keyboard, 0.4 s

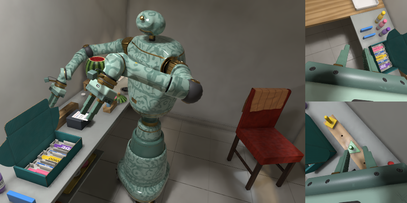R -565 706 1087, -40 82 -41, -72 0 69, 34. L -193 425 609, -45 78 -43, -69 0 73, 34. Base. Camera 888, 5 50 87, 100 -10 0

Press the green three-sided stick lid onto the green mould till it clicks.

R> d4 f28 s24 q7
